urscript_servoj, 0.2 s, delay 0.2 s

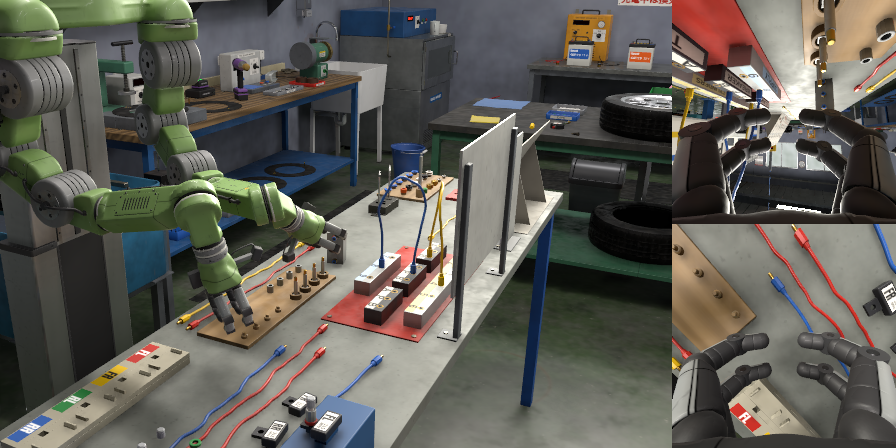R joints -3 -38 87 52 48 -113 80, 472 -131 91, 14 19 -97, 79 -61 -1, 27, tips 19 -22 130, 18 22 131, -18 21 130, -18 -22 130. L joints -22 -25 69 53 -10 -128 46, 475 254 129, 17 80 -57, -98 21 0, 27, tips 19 22 131, 18 -21 130, -18 -22 131, -18 21 130. Torso joints 801. Base. Camera 1191 -1111 720, -43 84 -34, 89 46 1
servoj([-0.0528, -0.6546, 1.5235, 0.9076, 0.8377, -1.9796, 1.3888]) # right
rq_move(200) # right
set_thumb([0.019, -0.022, 0.130]) # right
set_index([0.018, 0.022, 0.131]) # right
set_middle([-0.018, 0.021, 0.130]) # right
set_ring([-0.018, -0.022, 0.130]) # right
servoj([-0.3919, -0.4338, 1.1960, 0.9215, -0.1775, -2.2324, 0.8086]) # left
rq_move(200) # left
set_thumb([0.019, 0.022, 0.131]) # left
set_index([0.018, -0.021, 0.130]) # left
set_middle([-0.018, -0.022, 0.131]) # left
set_ring([-0.018, 0.021, 0.130]) # left
set_torso([0.801])
set_base([0.000, 0.000, 0.0000])

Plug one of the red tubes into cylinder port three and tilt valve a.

servoj([-0.0551, -0.6545, 1.5238, 0.9075, 0.8364, -1.9796, 1.3908]) # right
rq_move(199) # right
set_index([0.018, 0.022, 0.130]) # right
servoj([-0.3901, -0.4351, 1.1961, 0.9229, -0.1782, -2.2300, 0.8062]) # left
rq_move(201) # left
set_index([0.018, -0.022, 0.131]) # left
set_middle([-0.018, -0.021, 0.131]) # left
set_ring([-0.018, 0.022, 0.130]) # left
set_base([-0.005, -0.098, -0.0003])
